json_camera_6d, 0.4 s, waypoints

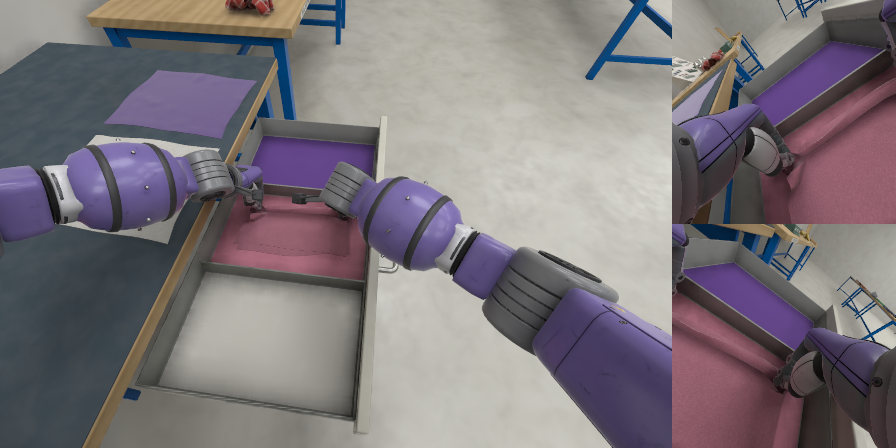R 18 -25 699, 0 58 81, 14 -80 58, 0, tips 12 47 121, 21 42 123, 4 57 127, -12 47 122. L -184 -48 716, 0 58 82, -14 81 -57, 0, tips 18 -41 123, 17 -54 124, 4 -47 126, -12 -47 122. Base. Head 6 54. Camera 1277, 0 -58 -81
{"right": {"position": [0.018, -0.025, 0.699], "rotation": [-0.990, -0.111, 0.083, 0.139, -0.805, 0.577], "gripper": 0.000, "thumb": [0.012, 0.047, 0.121], "index": [0.021, 0.042, 0.123], "middle": [0.004, 0.057, 0.127], "ring": [-0.012, 0.047, 0.122]}, "left": {"position": [-0.184, -0.048, 0.716], "rotation": [0.991, 0.111, -0.080, -0.137, 0.808, -0.573], "gripper": 0.000, "thumb": [0.018, -0.041, 0.123], "index": [0.017, -0.054, 0.124], "middle": [0.004, -0.047, 0.126], "ring": [-0.012, -0.047, 0.122]}, "base": [0.000, 0.000, 0.000], "head": [0.101, 0.949]}

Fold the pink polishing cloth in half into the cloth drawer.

{"right": {"position": [0.018, -0.026, 0.699], "rotation": [-0.991, -0.111, 0.077, 0.135, -0.807, 0.574], "gripper": 0.002, "thumb": [0.015, 0.034, 0.123], "index": [0.021, 0.058, 0.125], "middle": [0.004, 0.063, 0.125], "ring": [-0.013, 0.063, 0.123]}, "left": {"position": [-0.185, -0.048, 0.716], "rotation": [0.992, 0.104, -0.075, -0.129, 0.809, -0.574], "gripper": 0.003, "thumb": [0.015, -0.034, 0.123], "index": [0.020, -0.061, 0.125], "middle": [0.004, -0.060, 0.125], "ring": [-0.013, -0.063, 0.122]}, "base": [0.000, 0.000, 0.000], "head": [0.100, 0.949]}
